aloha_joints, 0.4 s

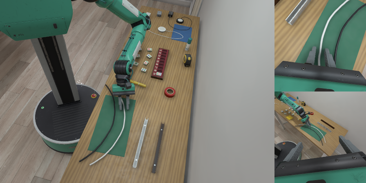R joints 55 40 -28 102 -71 86 -58, 578 -158 1224, -2 85 -53, 94 19 28, 110. L joints -15 47 -17 125 21 -60 -152, 437 307 817, 54 -11 -83, -21 -98 0, 25. Torso joints 718. Camera 978 116 1695, -56 26 -79, 34 94 8
[-0.270, 0.824, -0.300, 2.190, 0.370, -1.039, -2.651, 0.23, 0.954, 0.705, -0.490, 1.772, -1.244, 1.500, -1.020, 1.00, 0.718]

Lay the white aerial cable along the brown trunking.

[-0.270, 0.823, -0.301, 2.189, 0.370, -1.039, -2.651, 0.18, 0.954, 0.705, -0.490, 1.772, -1.243, 1.500, -1.020, 1.00, 0.718]
